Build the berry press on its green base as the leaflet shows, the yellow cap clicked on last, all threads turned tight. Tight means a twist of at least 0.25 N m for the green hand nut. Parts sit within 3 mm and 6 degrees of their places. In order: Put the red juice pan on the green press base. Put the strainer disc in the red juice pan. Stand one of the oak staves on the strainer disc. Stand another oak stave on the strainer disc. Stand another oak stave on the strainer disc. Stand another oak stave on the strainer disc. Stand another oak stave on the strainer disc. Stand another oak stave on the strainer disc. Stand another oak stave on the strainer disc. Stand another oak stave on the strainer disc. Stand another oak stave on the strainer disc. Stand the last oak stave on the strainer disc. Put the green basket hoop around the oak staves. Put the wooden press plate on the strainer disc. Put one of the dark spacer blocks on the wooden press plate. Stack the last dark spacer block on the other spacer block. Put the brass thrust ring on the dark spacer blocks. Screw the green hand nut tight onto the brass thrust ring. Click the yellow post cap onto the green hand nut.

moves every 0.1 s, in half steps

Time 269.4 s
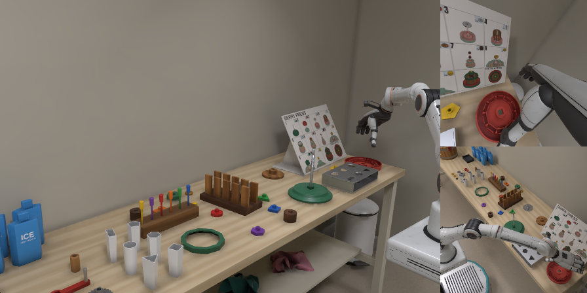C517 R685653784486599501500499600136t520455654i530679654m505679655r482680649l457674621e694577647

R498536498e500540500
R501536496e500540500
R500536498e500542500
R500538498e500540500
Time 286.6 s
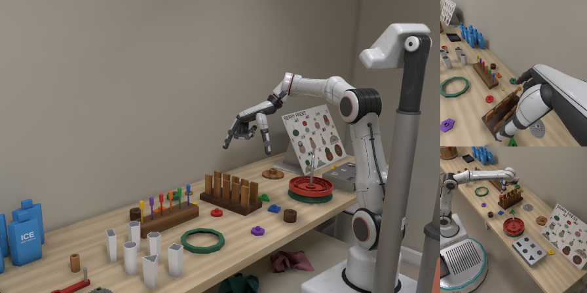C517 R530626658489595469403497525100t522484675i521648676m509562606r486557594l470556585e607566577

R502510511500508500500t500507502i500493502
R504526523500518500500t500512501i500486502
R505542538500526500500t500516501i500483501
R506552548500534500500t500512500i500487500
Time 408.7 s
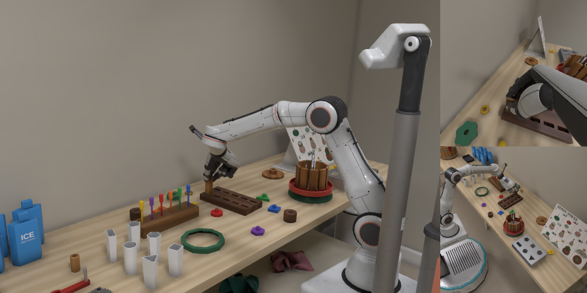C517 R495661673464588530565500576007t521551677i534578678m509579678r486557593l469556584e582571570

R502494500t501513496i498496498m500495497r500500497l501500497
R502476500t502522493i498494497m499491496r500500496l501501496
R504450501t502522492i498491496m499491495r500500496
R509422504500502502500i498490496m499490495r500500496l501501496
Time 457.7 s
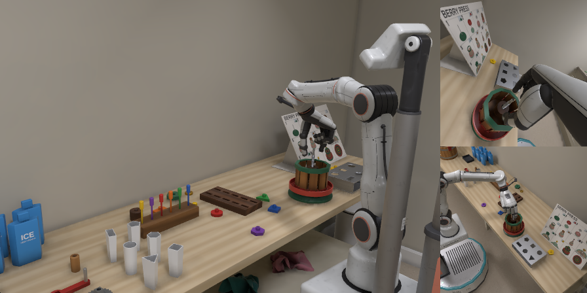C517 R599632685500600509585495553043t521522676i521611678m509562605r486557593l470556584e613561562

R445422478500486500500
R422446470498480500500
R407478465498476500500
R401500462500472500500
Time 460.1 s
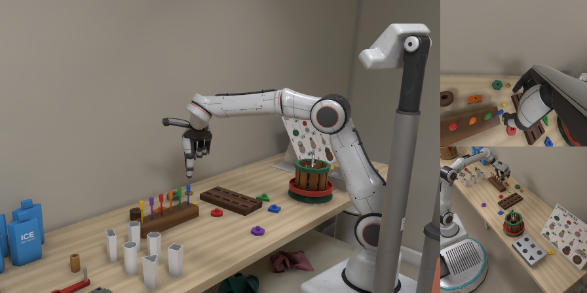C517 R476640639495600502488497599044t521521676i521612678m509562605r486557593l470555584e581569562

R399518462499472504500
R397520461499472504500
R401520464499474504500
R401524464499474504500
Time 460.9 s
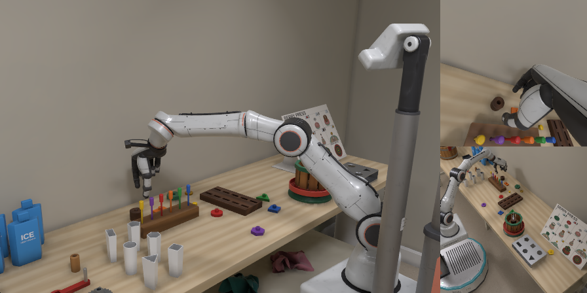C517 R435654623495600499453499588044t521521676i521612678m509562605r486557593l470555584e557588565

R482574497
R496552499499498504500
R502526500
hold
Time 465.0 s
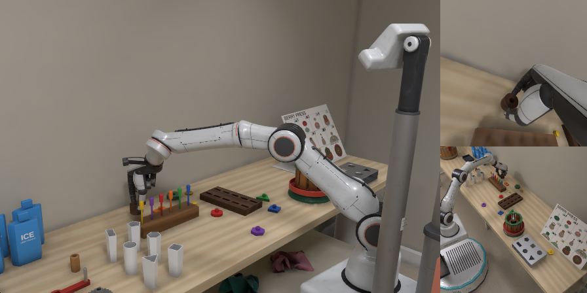C517 R431668624493600498450498587023t521536676i521598678m509563590r486560580l469559573e555591567

R534400512t502520495r499502499
R554408518i503480495
R573426525t502519495i503481495
R586444528t502519496
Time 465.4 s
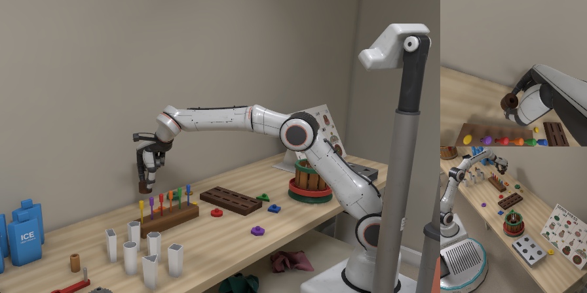C517 R439650628492600498450498587024t521536676i521598678m509564589r485561580l469559572e564582566

R598462534
R600474534t502520495i503479495
R601480535
R603482535
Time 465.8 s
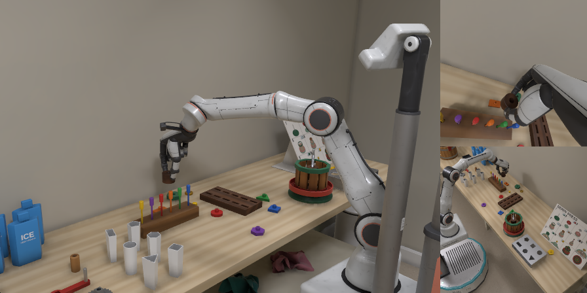C517 R462642636492600498450498587024t521536676i522598678m509564589r485561580l468559572e581570564

R601482535
R603482537
R601482536
R603482537
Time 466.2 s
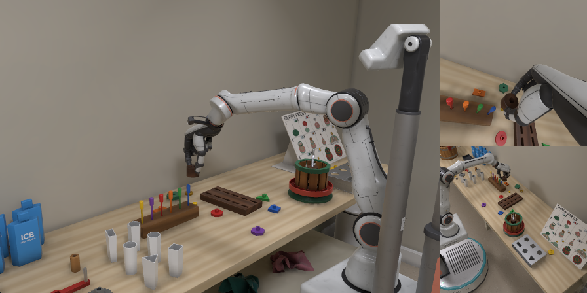C517 R483639644492600498450498587024t521536676i522598678m509564589r485561580l468559572e595564561

R603482535
R603482535500500498500
R601482535
R601482536
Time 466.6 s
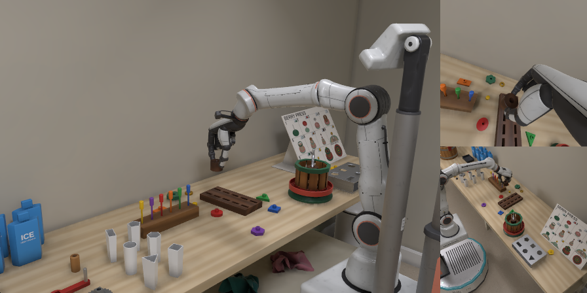C517 R505636652492600498450498587024t521536676i522598678m509564589r485561580l468559572e607560557

R600482534
R601482535
R601482535
R601482536
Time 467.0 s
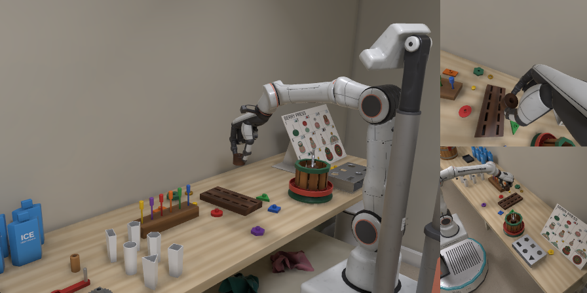C517 R524632658492600498450498587024t521536676i522598678m509564589r485561580l468559572e615559552

R601482536
R601482535
R600484534500500498500
R601484535
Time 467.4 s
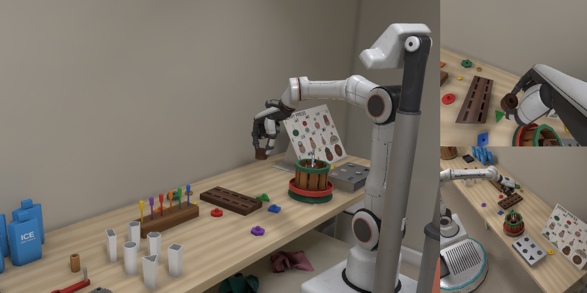C517 R549628667492600498450498587024t521536676i522598678m509564589r485561580l468559572e618559548

R600482534
R600482534
R601484536
R601484536
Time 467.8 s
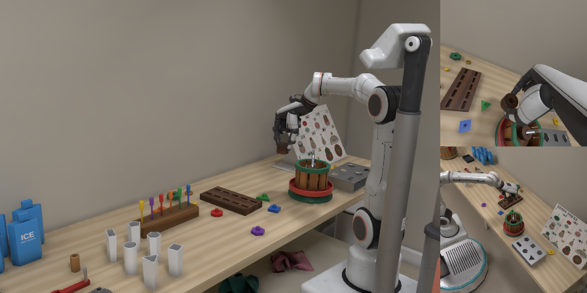C517 R570625675492600498450498587024t521536676i522598678m509564589r485561580l468559572e619559549

R601484536
R600482534
R594484533500500498500
R588486530
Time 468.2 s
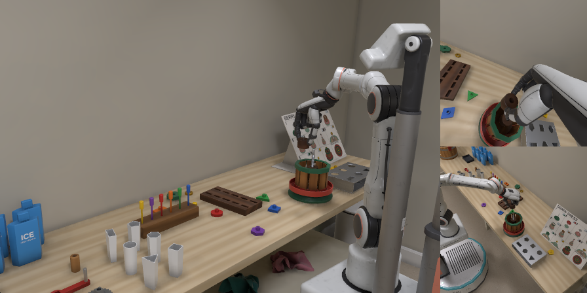C517 R592621683492600498450498586024t521536676i522598678m509564589r485561580l468559572e620559554

R563500522
R536512513
R515512505
hold
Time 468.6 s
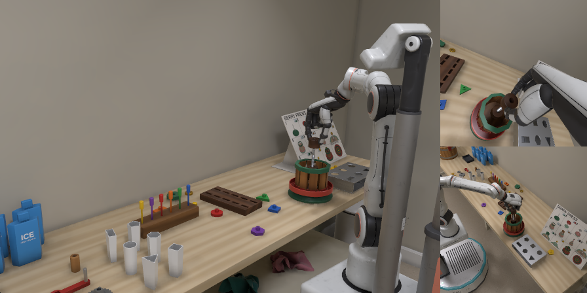C517 R601623686492600497450498586024t521536676i522598678m509564589r485561580l468559572e621560558

hold
hold
hold
hold
R498500498
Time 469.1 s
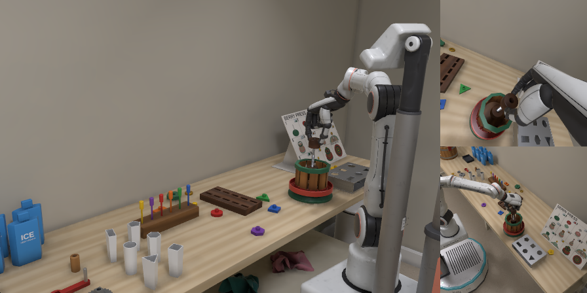C517 R601623686493600498450498587024t521536676i522598678m509564589r485561580l468559572e621560558

hold
hold
R498498498
hold
hold
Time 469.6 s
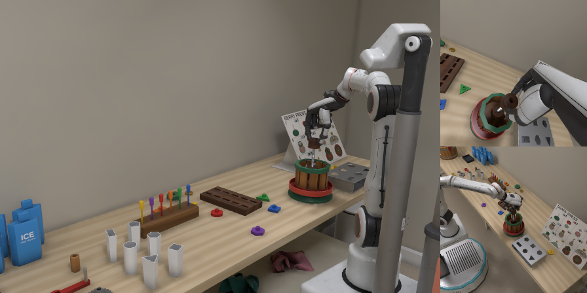C517 R601623686493600498450498587024t521536676i522598678m509564589r485561580l468559572e621560558

R500510498
R500524500498500500500
R500538500t503521495i502480495
R500546500
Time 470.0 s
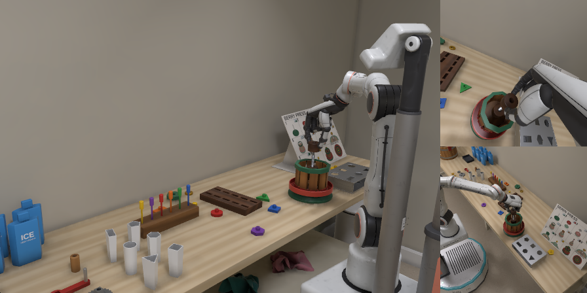C517 R601627686493600497450499587024t521536676i522598678m509564589r485561580l468559572e621560559

R500560500
R500568500
R500558498
R500540498
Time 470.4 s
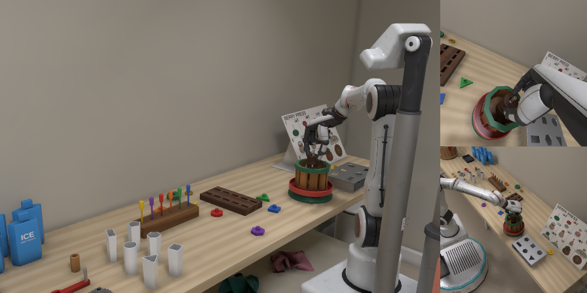C517 R601641686493600496450500586024t522535676i522598678m509564589r485561580l468559572e621560560

R500520498
hold
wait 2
Rt502518496i502484497
Rt500504501i500500502m500499502r500499500
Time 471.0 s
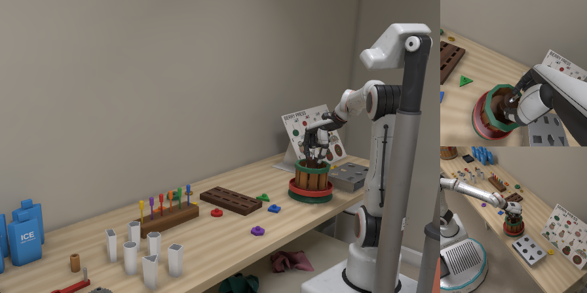C517 R601644686493600497450499587024t522536676i522598678m509564589r485561580l468559572e621560561

Rt499482503i499522503m500499507r500498503l501499502
Rt499461502i499539501m500499508r500498504
Rt499457498i500544496m500498512r500498507l501499506
Rt501471496m499499510l501497509
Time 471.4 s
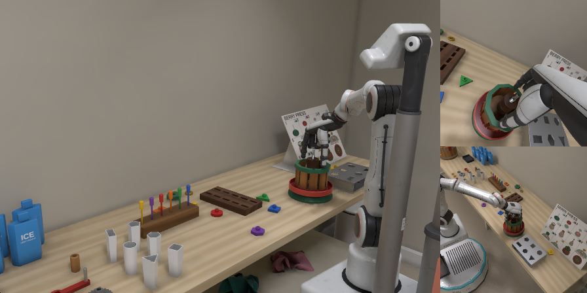C517 R601644686493600497450499587077t521501679i521636679m509562598r486559584l469558575e621560561

R500498500t500484496i501512497
Rr501497505l500500504
Rm500500501r501498505l501500503
Rt500498500r500499504
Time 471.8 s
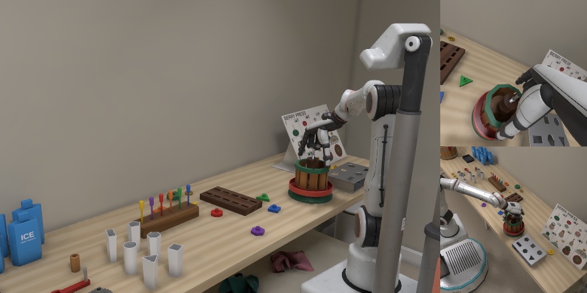C517 R601644686493600497450499587099t521485675i522649676m508562605r486556591l469556583e621560561

hold
Rr499501502
hold
R500488498t500511502i500495502r500501501
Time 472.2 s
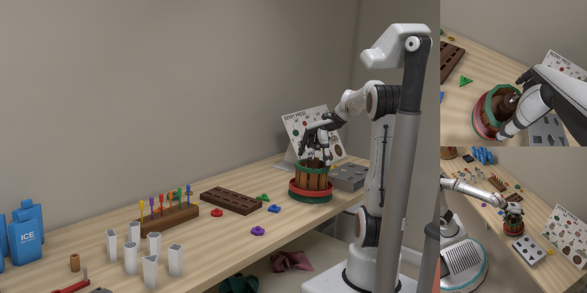C517 R601644686493600497450499587100t521484675i522648676m508562605r486557594l470556585e621560561

R500466498t500516502i500489502
R498440498t500515501i500489502
R494416497t500510500i500491500
R470432497500502502500t500509500i500497498
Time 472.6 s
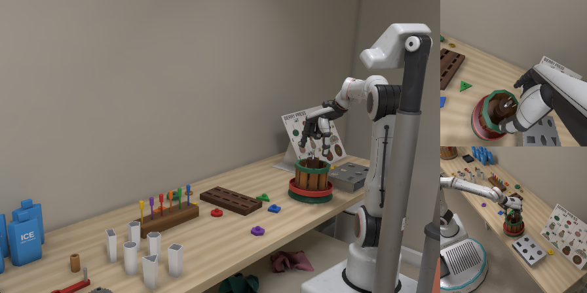C517 R600630686493600497450499587072t521503677i522631680m508562605r486557594l470556585e621560559

R433478498499506504500t500511500
R405518497497508506500t500511500i500496499
R395530495497508506500t500509500i499490500
R397530496499508506500t500508499i499490500
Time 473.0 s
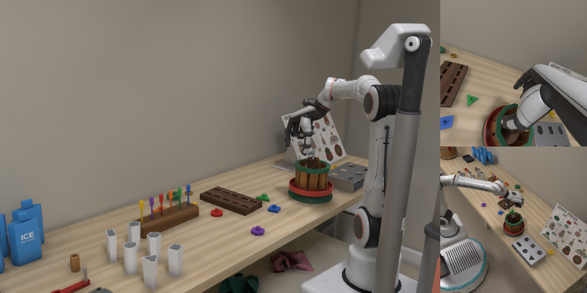C517 R580633686489599496455499589056t521516677i521623679m508562605r486557594l470556585e619560558

R395532495501508508500t500508495i500490500
R397530496501508508500t500509490i500490498
R397530496501508508500t501509484i500489492
R399530496501508508500t500505490i501488484
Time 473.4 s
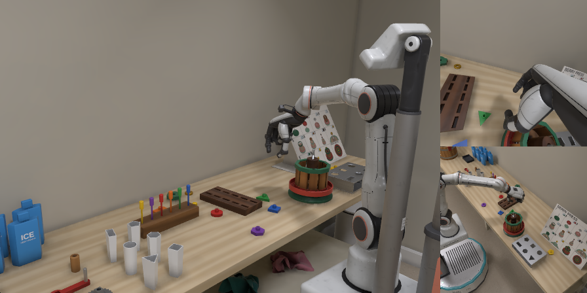C517 R560638685485599496460498592038t522527666i521611675m508562605r486557594l470556585e615560560

R397532494501508508500t501504490i502489481
R397532496501508508500t499505493i501496490
R397530496501508508500t501504494i501498494
R399530496501510508500
